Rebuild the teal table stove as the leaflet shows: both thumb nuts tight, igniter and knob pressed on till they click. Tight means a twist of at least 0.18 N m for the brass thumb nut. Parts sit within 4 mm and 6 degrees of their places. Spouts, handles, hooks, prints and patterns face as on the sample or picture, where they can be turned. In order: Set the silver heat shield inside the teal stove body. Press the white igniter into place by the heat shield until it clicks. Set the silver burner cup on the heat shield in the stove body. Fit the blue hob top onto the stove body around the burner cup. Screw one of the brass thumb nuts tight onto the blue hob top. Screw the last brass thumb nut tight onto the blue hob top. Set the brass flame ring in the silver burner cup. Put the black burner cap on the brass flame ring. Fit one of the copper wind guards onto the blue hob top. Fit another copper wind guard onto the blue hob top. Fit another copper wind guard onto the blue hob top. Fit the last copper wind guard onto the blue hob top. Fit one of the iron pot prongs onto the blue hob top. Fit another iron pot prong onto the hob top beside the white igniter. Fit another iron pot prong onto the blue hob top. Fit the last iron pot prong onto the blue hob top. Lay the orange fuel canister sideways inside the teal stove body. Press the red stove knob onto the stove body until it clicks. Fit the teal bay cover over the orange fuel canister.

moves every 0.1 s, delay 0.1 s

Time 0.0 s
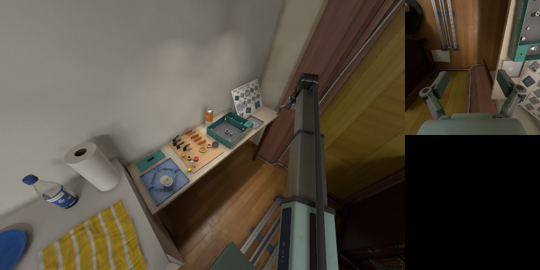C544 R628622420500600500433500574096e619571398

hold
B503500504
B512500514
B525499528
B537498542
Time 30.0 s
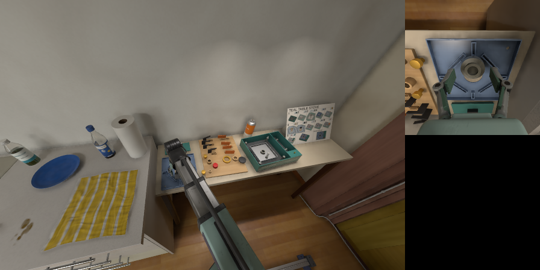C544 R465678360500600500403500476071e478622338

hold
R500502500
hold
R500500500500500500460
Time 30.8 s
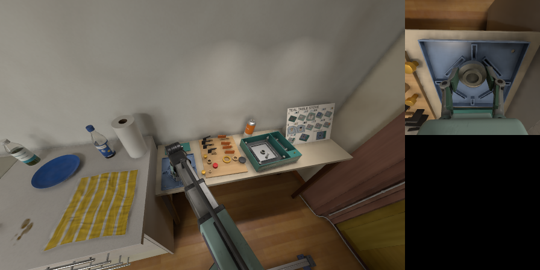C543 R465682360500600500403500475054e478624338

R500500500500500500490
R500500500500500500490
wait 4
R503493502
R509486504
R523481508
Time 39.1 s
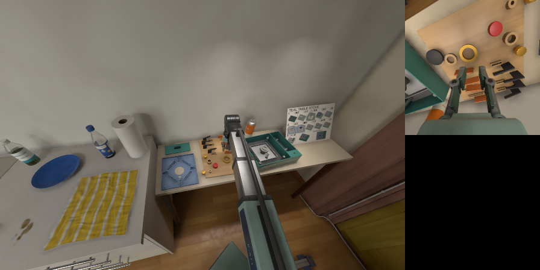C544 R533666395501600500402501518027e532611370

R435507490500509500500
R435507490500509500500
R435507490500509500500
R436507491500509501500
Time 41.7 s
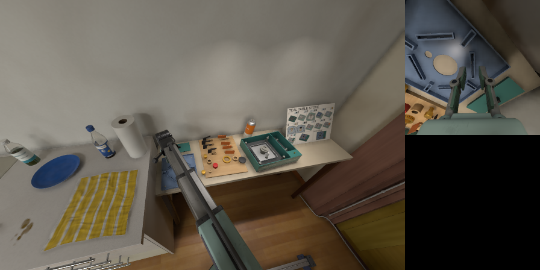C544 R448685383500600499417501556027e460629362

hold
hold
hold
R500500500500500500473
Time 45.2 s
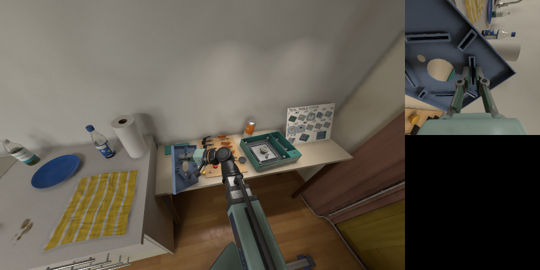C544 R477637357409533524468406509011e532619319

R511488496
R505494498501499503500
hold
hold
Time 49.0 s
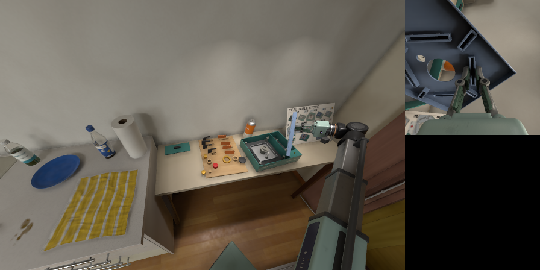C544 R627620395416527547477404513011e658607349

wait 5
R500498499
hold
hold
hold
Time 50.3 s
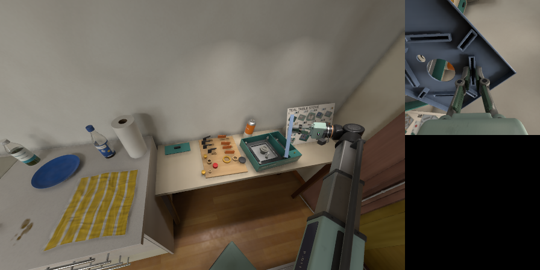C544 R624622396418532547472405516011e655606351

R477512513493500487500
R473514515491500484500
R472517516490500483500
R472520516490500483500
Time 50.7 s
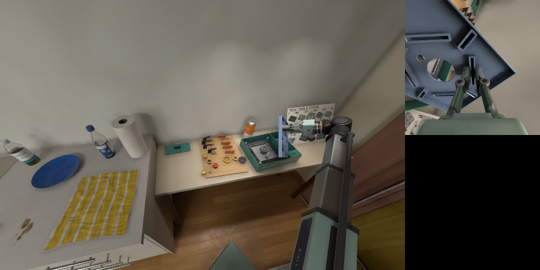C544 R615627402425551542456414525011e644601357

R473522515491500483500
R474523514491500483500
R476524513491500484500
R478525512491500484500
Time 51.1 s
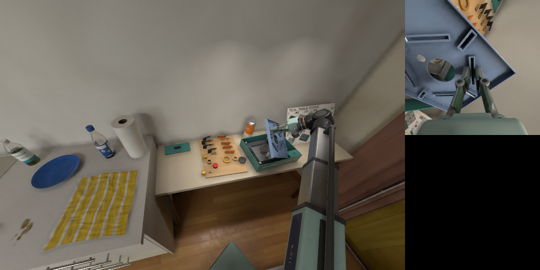C544 R606636407439571535438429535011e629599366

R479526512491500484500
R481528511491500484500
R482530510490500483500
R484531509490500483500
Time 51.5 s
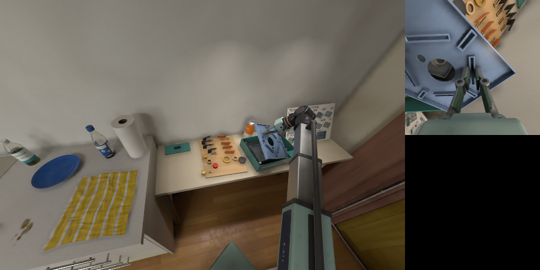C544 R599647411455586526426448542011e614601374

R486532507490500483500
R489532506491500484500
R492530504492500485500
R495527503493500486500
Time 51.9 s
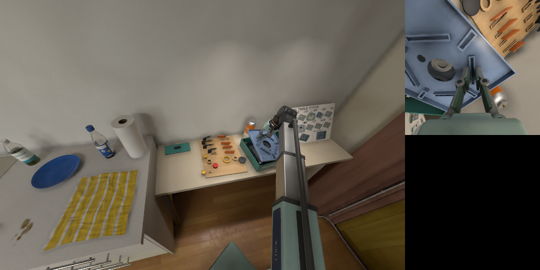C544 R595658414474596515417470547011e601606382

R497521502494500490500
R498513501496500494500
R499505500
hold
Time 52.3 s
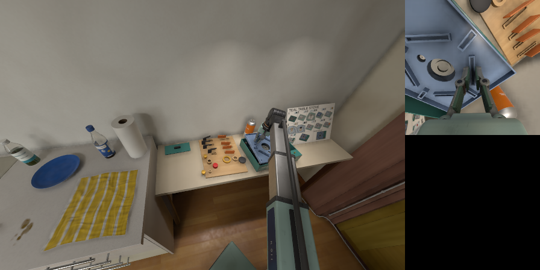C544 R594665414484598509415482549011e596610385

hold
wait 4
R500501500500500499500
R500503500499500498500
R499505500499500497500
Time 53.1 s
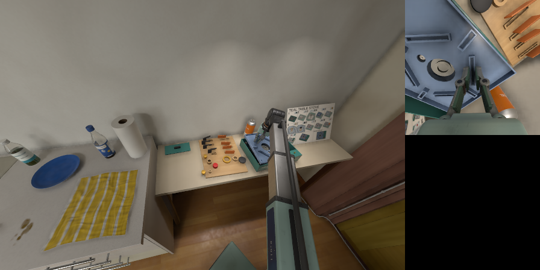C544 R594665414485599508414483549011e595611386

R499505500499500497500
R499506500499500497500
R499506500498500498500
R499506500498500498500
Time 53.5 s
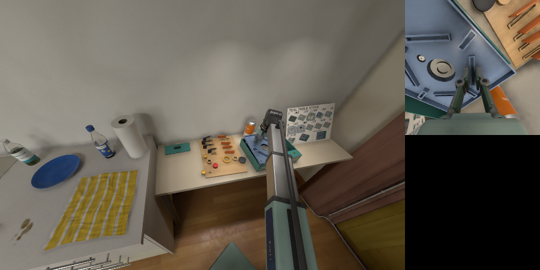C544 R593668414489599507414487549011e593613387

R499505501498500497500
R499505501498500497500
R499505501499500497500
R499505500499500497500
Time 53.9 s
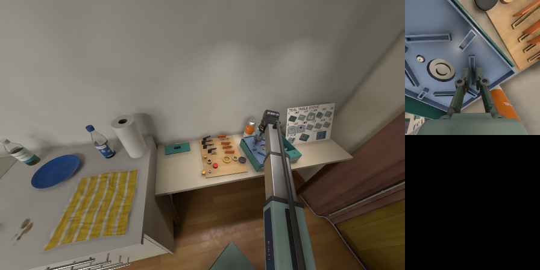C544 R593670415493600504413492549011e591614388

R499505500499500497500
R499505500498500497500
R499506500498500497500
R500506500498500497500
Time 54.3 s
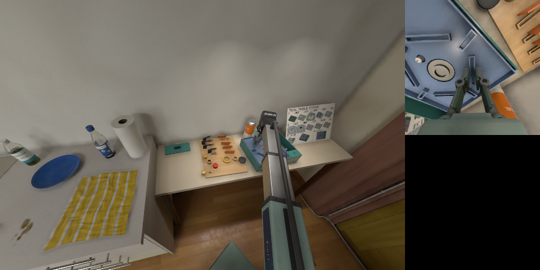C544 R593672415497600502413496549011e588616389

R500505500498500497500
R500504500
hold
hold
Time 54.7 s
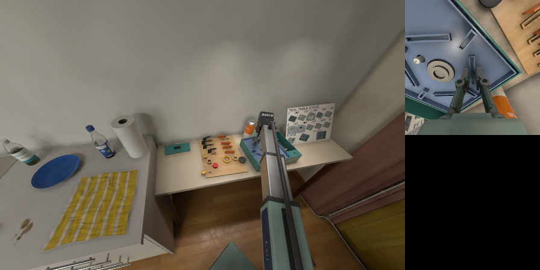C544 R593674415500600500413500549011e587618391

hold
R500499500
hold
hold
hold
R500500500500500500511
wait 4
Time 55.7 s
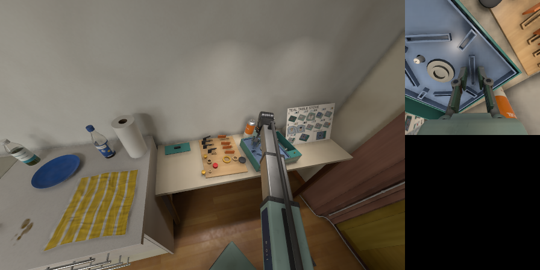C543 R593674415500600500413500549022e587618391

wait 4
R501501501500500499500
hold
hold
R500500500
hold
R500499500
R499491499500499500500
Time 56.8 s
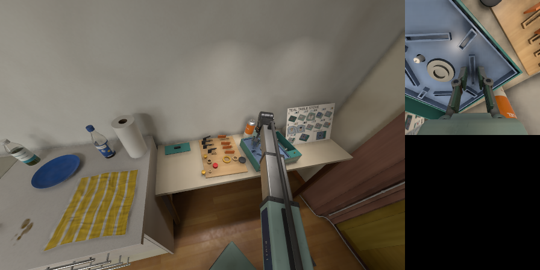C544 R593674415500600500413500549022e587618391

R496483498500497500500
R485478492500491500500
R472479485500485500520
R458485478500478500500
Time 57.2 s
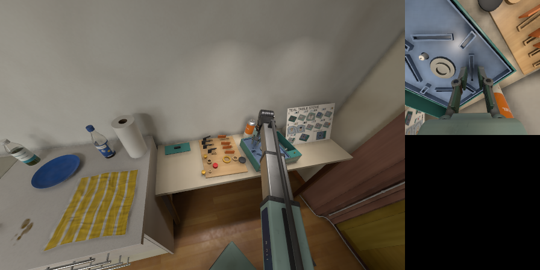C544 R590668413500600500410500544022e583612388

R449491473500474500500
R444497471500473500500
R443500470500472500500
R444502470499472500500
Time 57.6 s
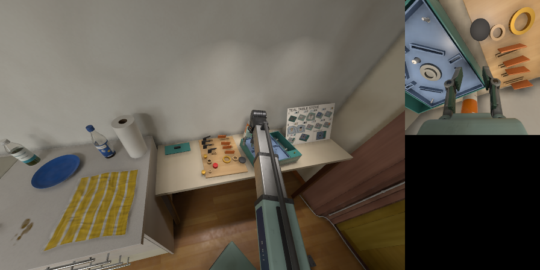C543 R572665404501600500401501514042e566610378

R444504470499472501500
R443505470499472501500
R443506470500472501500
R443506470500472500500
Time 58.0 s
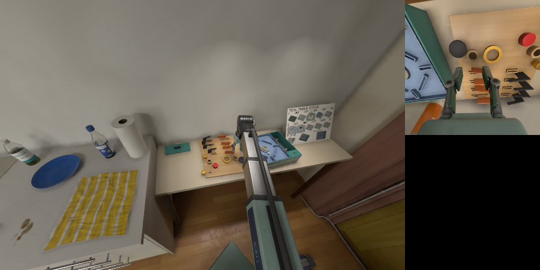C543 R551667393500600500402500479042e548612367

R443506470500473500500
R443506471500473500500
R443506471500473501500
R443507471499473501500
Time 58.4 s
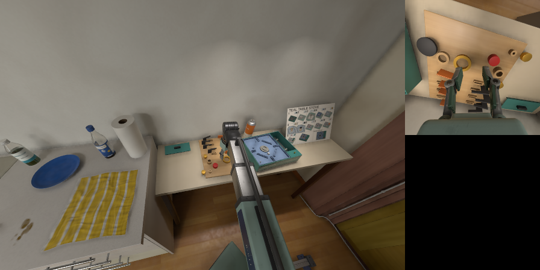C543 R531669382501600500415501447042e531614356

R444507471499473501500
R445509471500473500500
R449509473500474500500
R459510479500481500500
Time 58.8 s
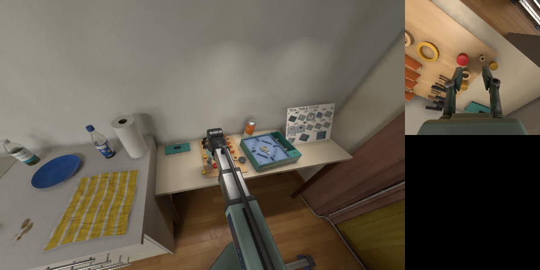C543 R511672372501600500438501422042e514616347

R472510486500488501500
R485507493
hold
hold
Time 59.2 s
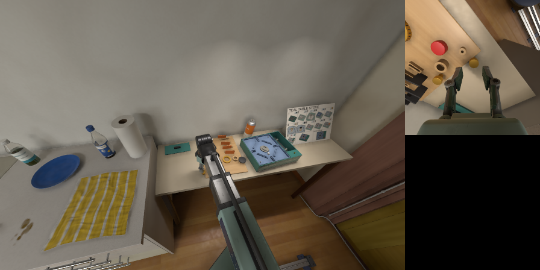C543 R501675367500600500450501414042e508618343

hold
hold
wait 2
R501511499
R502522499
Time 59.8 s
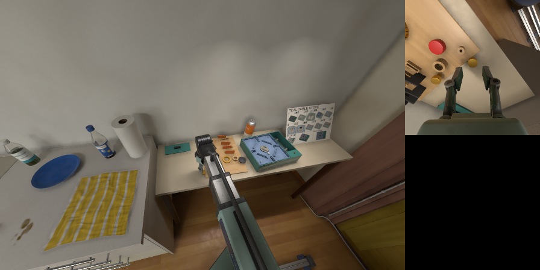C543 R501676367500600500450500414042e508619343

R502529499500501500500
R501527500
R500518500
R500509500
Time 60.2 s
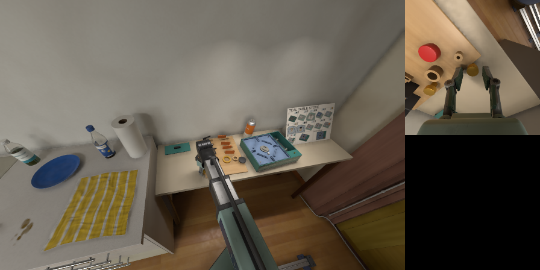C544 R502685367500600500449500414042e509627343

hold
hold
R500500500500500500460
R500500500500500500460
R500500500500500500460
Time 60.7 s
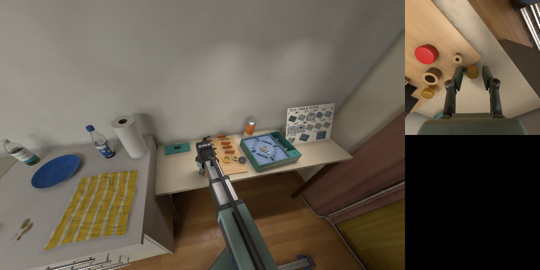C543 R502686367500600500449500414041e509628343

R500500500500500500464
hold
hold
hold
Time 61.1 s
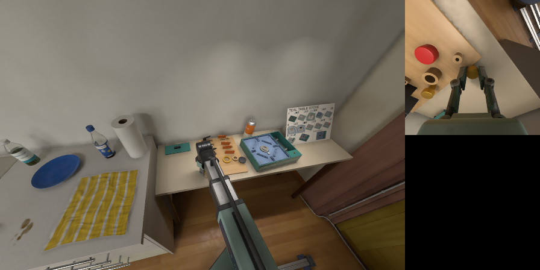C543 R502686367500600500449500414025e509628343

hold
R500489500500499500500
R503478500500498500500
R514470501500491500500
R528470503500483500500
R544474506499476500500
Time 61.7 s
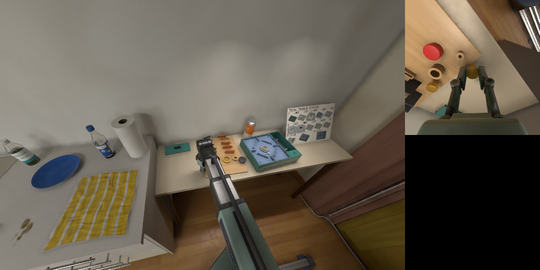C543 R505678367500600500455500411025e513620343

R555478507500473500500
R561483508500471499500
R562487507500470499500
R563489508500469499500
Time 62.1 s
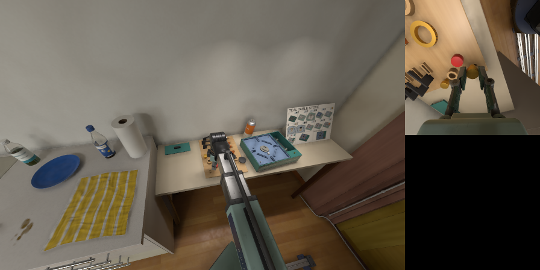C543 R524670370500600500487500401025e530615345

R563491508500469499500
R564492508500469500500
R565493508500469500500
R565493508500469499500
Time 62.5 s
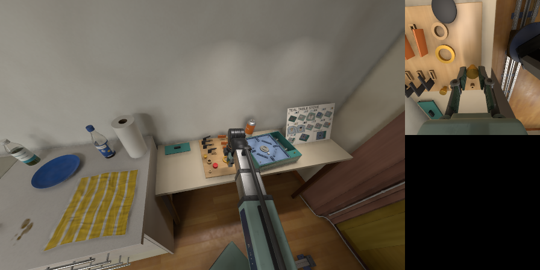C544 R547667372500600500525500403025e549612348

R565493508500469499500
R564494508500469499500
R564494508500470500500
R562495508500471500500
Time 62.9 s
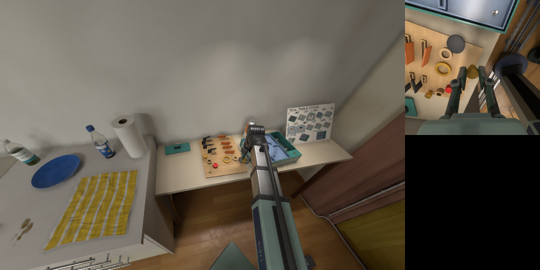C544 R570665375500600500559500419025e569610351

R558497507500473499500
R546501505500479499500
R532504503500486499500
R517504502
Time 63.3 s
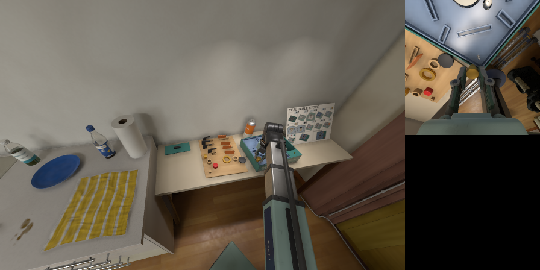C544 R589664378500600500581500441025e584610354

hold
hold
R500500500
hold
hold
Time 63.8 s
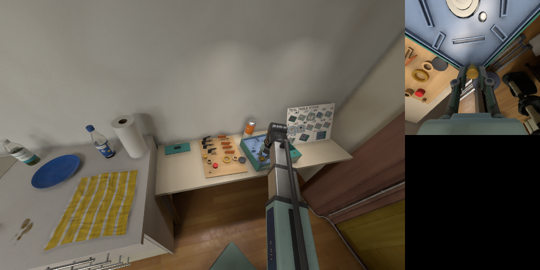C544 R592665378500600500583500444025e585610354

hold
R500500500
R499502500499500500500
R499503500
R499504500
R500504500
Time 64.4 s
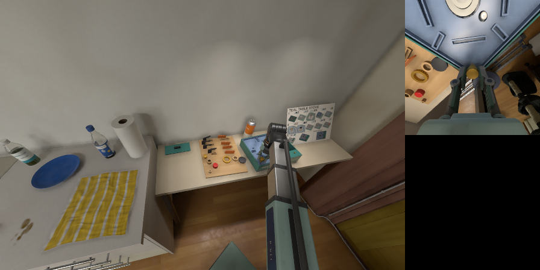C544 R592666378500600499583499444025e585611355

R500505500
R500505500
R500505500
R500504500
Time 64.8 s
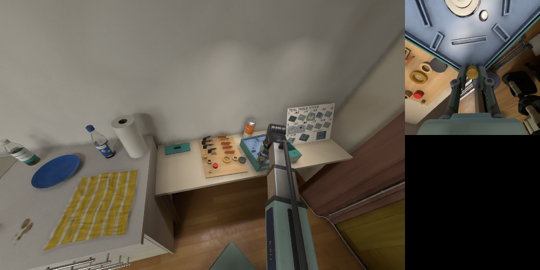C544 R592668378500600499583499444025e585613355

R500505500
R500504500
hold
R500500500
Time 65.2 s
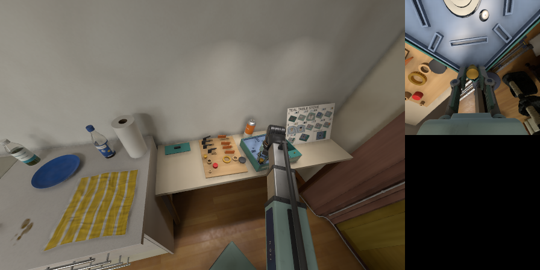C543 R592669378500600499583499444025e585614355

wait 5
R500500500500503500507
R500500500500509500500
R500500500500527499500
R500500500500546499500
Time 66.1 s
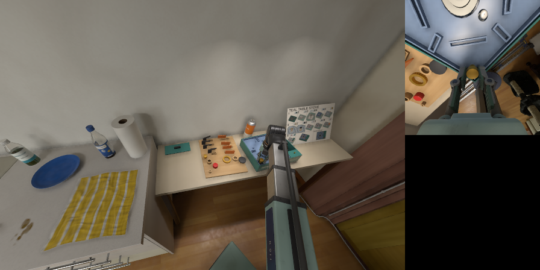C544 R592669378500600499578499438025e585614355

R500500500500560499500
R500500500500564499500
R500500500500565499500
R500500500500565499500
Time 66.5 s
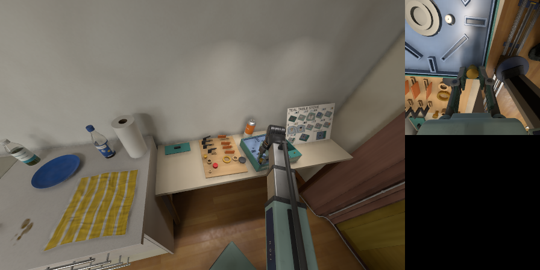C543 R592669378500600499519499402026e585614355

R500500500500566499500
R500500500500566499500
R500500500501566499500
R500499500501565499500
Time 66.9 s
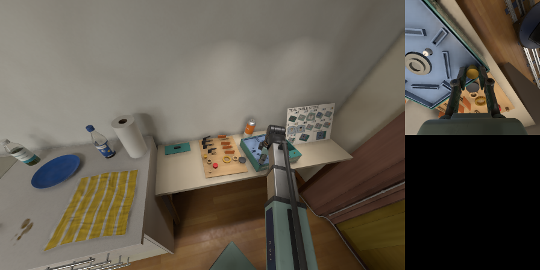C544 R592669378500600499442499419026e585614355

R500499500501566499500
R500499500501566499500
R500499500501566499500
R500500500501563499500
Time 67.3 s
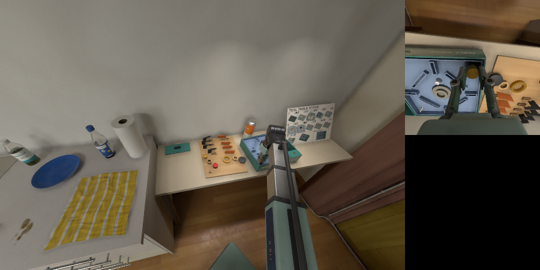C544 R592669378500600499401500486026e585614355

R500500501500550499500
R500499501500536500500
R500499500500526500500
R500499500500522499500
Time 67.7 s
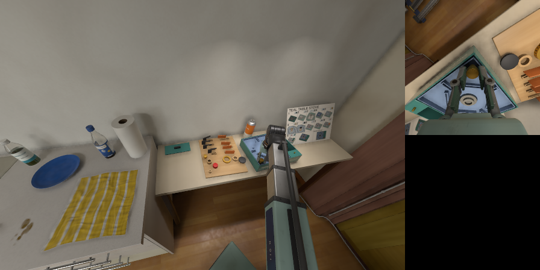C544 R592669378500600499410501543026e585614355

R500499500500521499500
R500499500500524499500
R500499500501537499500
R500499500501551499500
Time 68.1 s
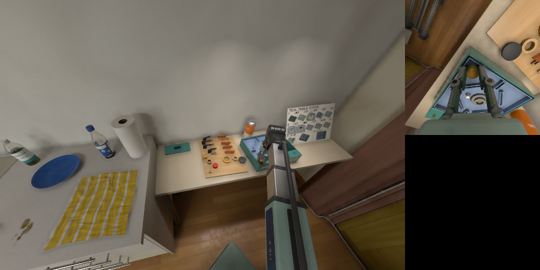C544 R592669378501600499426501568026e585614355

R500499500501561499500
R500499500500564500500
R500499500500566500500
R500499500501566499500
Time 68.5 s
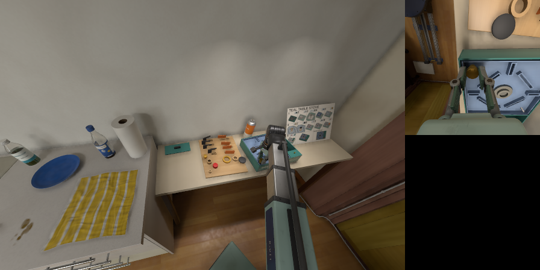C544 R592669378501600499491501600026e585614355

R500499500501566499500
R500499500501565499500
R500499500501566499500
R500499500501566499500
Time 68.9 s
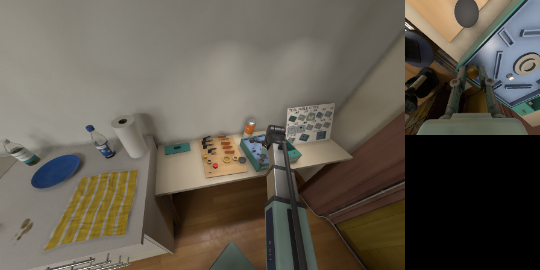C544 R592669378501600499566500575026e585614355

R500499500501566499500
R500499500500562499500
R500499500500543500500
hold
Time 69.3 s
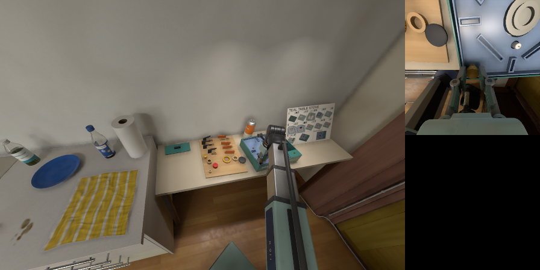C544 R592669378501600499600500507026e585614355

hold
hold
hold
R500500500500499500510
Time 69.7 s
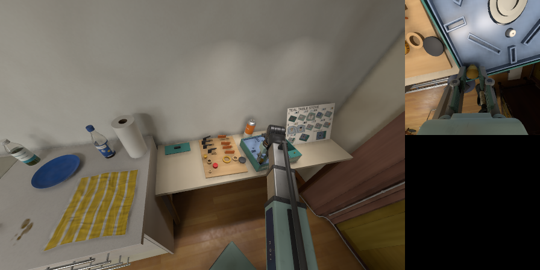C544 R592669378500600499600500496025e585614355

R500500500500493500509
R500501500500474500500
R500501500500454500500
R500500500500440501500
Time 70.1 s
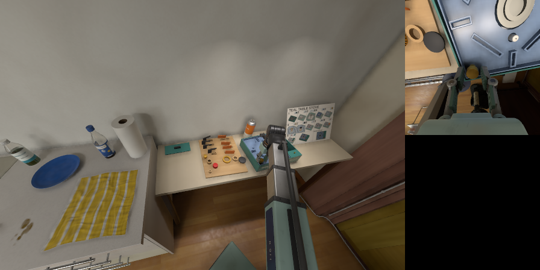C544 R592670378501600499597500523035e585614355

R500500500500435501500
R500500500500434501500
R500500500500434501500
R500500500499434501500
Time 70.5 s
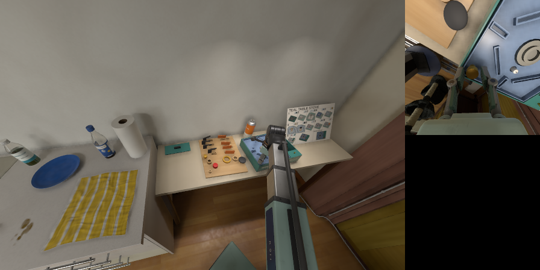C543 R592670378500600499551500586035e585614355

R500500500499433500500
R500500500500433500500
R500500500500434501500
R500500500500434501500
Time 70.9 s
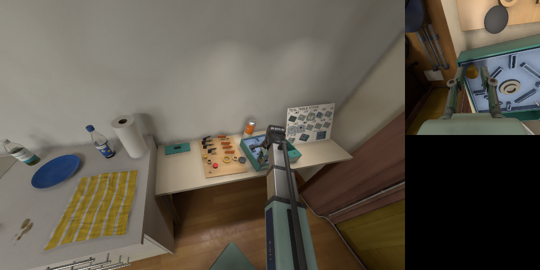C543 R592669378500600499471501596035e585614355

R500500500499435501500
R500500500500434500500
R500500500500434500500
R500500500500434501500
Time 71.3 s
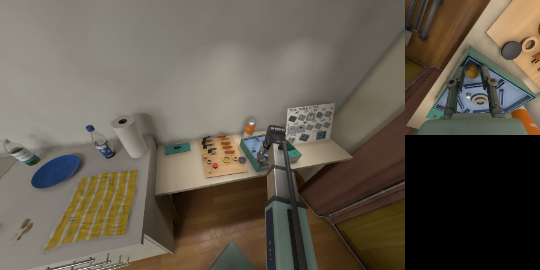C544 R592670378501600499411501545035e585614355

R500500500499434501500
R500500500499434501500
R500500500500433500500
R500500500500433500500
